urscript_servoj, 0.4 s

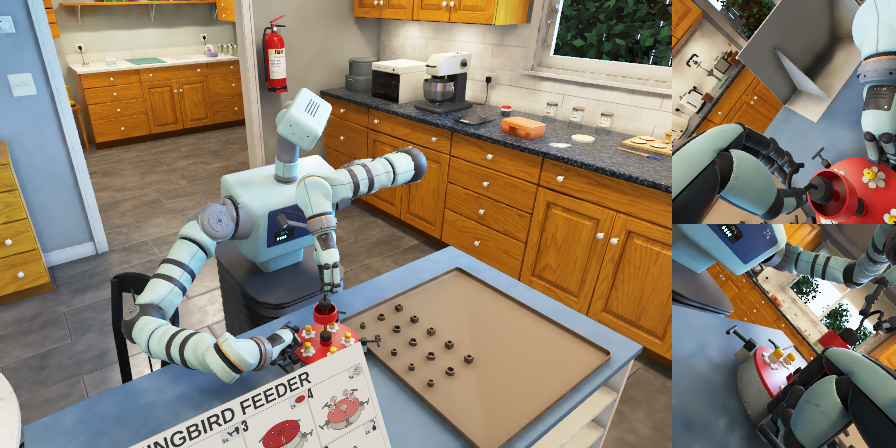R joints 48 61 -20 90 -86 106 73, 480 -224 41, -11 41 -91, -22 88 42, 0, tips 18 37 68, 15 38 104, 5 37 63. L joints 129 26 -77 90 110 -100 114, 486 -131 193, 0 1 -100, -98 20 0, 14, tips 13 -26 104, 20 -53 106, 6 -53 105. Torso joints 156. Base. Camera 1172 -575 752, -74 50 -45, 57 82 -1
servoj([0.8417, 1.0632, -0.3551, 1.5748, -1.5020, 1.8510, 1.2796]) # right
rq_move(255) # right
set_thumb([0.018, 0.037, 0.068]) # right
set_index([0.015, 0.038, 0.104]) # right
set_middle([0.005, 0.037, 0.063]) # right
servoj([2.2534, 0.4478, -1.3507, 1.5744, 1.9147, -1.7451, 1.9924]) # left
rq_move(211) # left
set_thumb([0.013, -0.026, 0.104]) # left
set_index([0.020, -0.053, 0.106]) # left
set_middle([0.006, -0.053, 0.105]) # left
set_torso([0.156])
set_base([0.000, 0.000, 0.0000])

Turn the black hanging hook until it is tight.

servoj([0.8432, 1.0661, -0.3514, 1.5790, -1.5001, 1.8519, 1.2837]) # right
set_thumb([0.018, 0.037, 0.067]) # right
set_index([0.015, 0.039, 0.104]) # right
servoj([2.1337, 0.4918, -1.2267, 1.6159, 1.8275, -1.6645, 1.6833]) # left
set_thumb([0.012, -0.026, 0.105]) # left
set_middle([0.005, -0.053, 0.106]) # left
set_torso([0.155])
set_base([0.000, 0.000, 0.0005])
